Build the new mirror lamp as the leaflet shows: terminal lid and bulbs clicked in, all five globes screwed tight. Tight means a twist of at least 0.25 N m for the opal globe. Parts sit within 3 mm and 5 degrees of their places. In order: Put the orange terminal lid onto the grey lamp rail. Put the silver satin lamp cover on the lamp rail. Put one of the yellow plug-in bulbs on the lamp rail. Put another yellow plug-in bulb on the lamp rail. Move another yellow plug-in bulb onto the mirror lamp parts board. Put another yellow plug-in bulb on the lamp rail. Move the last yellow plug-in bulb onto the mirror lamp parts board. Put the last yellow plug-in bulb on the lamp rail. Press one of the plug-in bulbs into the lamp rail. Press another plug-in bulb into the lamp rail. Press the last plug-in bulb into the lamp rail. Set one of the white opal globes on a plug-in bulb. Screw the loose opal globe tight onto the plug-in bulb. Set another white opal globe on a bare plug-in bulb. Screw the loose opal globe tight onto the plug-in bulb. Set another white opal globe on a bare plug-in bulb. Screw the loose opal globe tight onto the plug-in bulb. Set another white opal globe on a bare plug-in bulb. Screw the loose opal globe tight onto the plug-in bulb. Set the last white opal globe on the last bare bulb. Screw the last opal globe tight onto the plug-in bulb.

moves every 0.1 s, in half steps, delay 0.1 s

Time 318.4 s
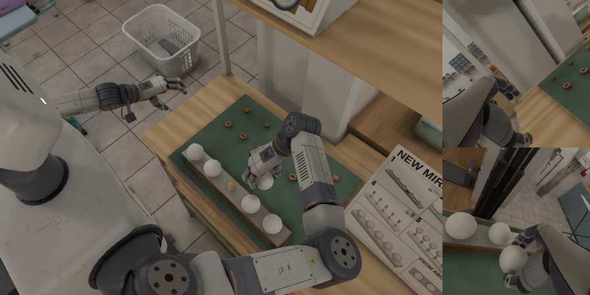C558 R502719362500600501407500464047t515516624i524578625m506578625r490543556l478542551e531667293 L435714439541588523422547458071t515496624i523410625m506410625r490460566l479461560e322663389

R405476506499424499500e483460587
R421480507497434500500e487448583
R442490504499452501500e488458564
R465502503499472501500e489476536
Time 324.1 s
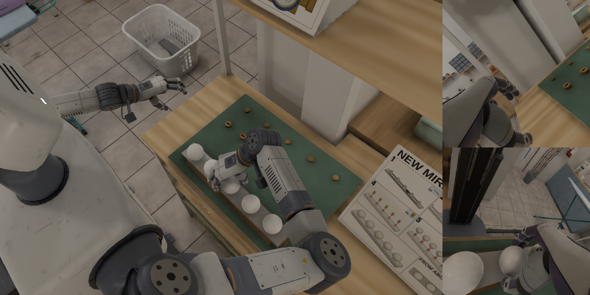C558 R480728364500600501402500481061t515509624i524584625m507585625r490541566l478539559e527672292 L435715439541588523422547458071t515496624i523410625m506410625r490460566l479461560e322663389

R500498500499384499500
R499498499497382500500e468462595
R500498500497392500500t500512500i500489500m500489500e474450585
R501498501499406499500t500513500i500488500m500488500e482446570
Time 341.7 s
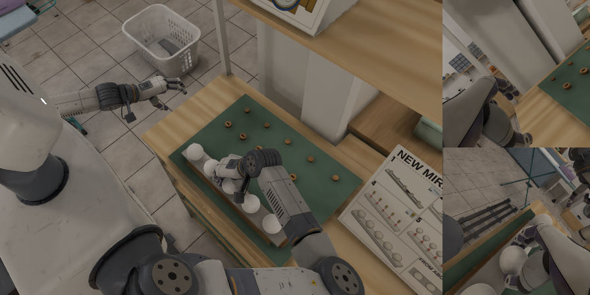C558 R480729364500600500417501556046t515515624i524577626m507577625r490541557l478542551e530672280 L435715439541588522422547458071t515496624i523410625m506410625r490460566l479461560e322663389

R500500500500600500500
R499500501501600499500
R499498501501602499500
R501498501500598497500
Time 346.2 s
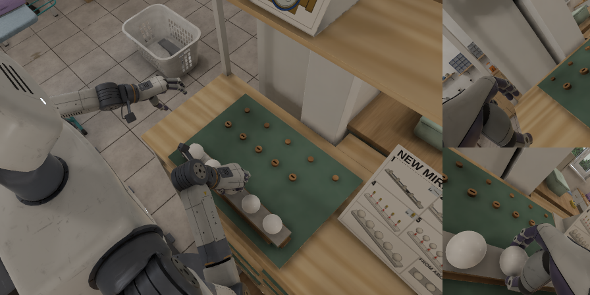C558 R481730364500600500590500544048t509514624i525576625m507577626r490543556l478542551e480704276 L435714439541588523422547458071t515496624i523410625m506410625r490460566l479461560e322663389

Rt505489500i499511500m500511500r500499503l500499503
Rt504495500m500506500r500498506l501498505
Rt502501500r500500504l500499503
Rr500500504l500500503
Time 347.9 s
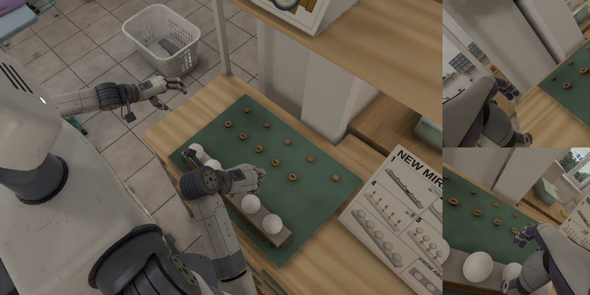C558 R493716355506600506586491550070t515505625i524590625m507590626r490540566l478540559e492701265 L435715439541588522422547458071t515496624i523410625m506410625r490460566l479461560e322663389

R587482431511484485500e566432374
R586482432511484488500e562414372
R586482432511484488500e557396374
R586482432512484487500e551378381
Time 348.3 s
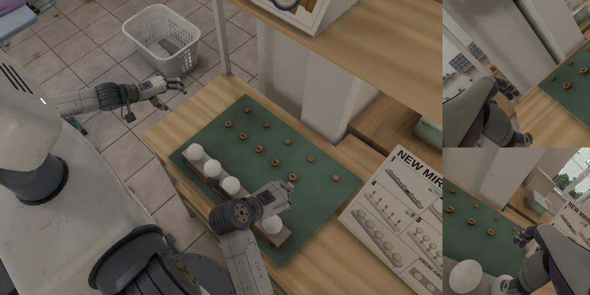C558 R512712340515598515578479559070t515505625i524590625m507590626r490540566l478540559e506686238 L435714439541588522422547458071t515496624i523410625m506410625r490460566l479461560e322663389

R584482431512484487500e541366392
R578484438511484488500e535364413
R559488453508488491500
R541492470505492494500
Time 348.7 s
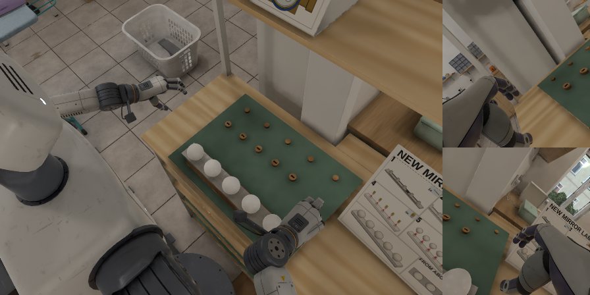C558 R529708326521594525568467566070t515505625i524590625m507590626r490540566l478540559e515660216 L435714439541588523422547458071t515496624i523410625m506410625r490460566l479461560e322663389

R519496488
R507498495
hold
hold
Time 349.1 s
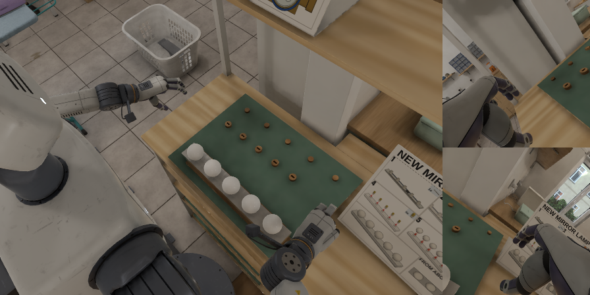C558 R535707322523593528565464567070t515505625i524590625m507590626r490540566l478540559e517649212 L435715439541588523422547458071t515496624i523410625m506410625r490460566l479461560e322663389

hold
hold
hold
hold
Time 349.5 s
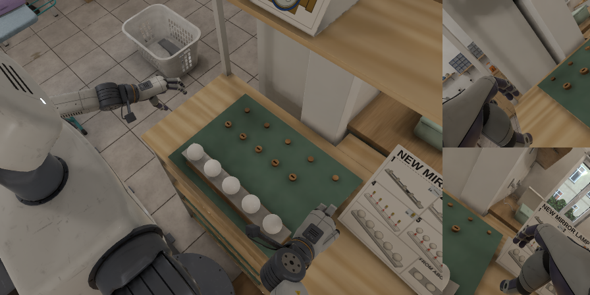C558 R535707322523593528565464567070t515505625i524590625m507590626r490540566l478540559e517649212 L435714439541588523422547458071t515496624i523410625m506410625r490460566l479461560e322663389

hold
hold
hold
hold
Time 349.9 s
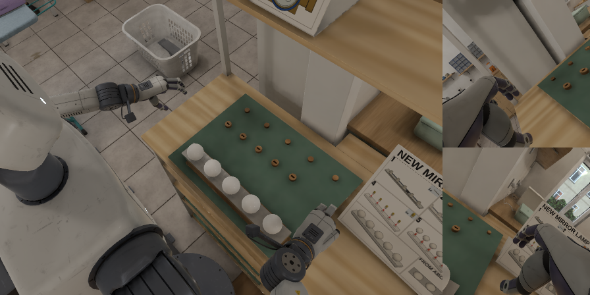C558 R535707322523593528565464567070t515505625i524590625m507590626r490540566l478540559e517649212 L435715439541588523422547458071t515496624i523410625m506410625r490460566l479461560e322663389

done
